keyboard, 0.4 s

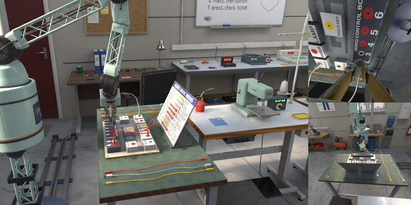R -288 663 1568, -11 86 49, -98 0 -22, 14. Base. Camera 1556, 0 34 94, 100 0 0

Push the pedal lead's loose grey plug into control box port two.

> f13 x14
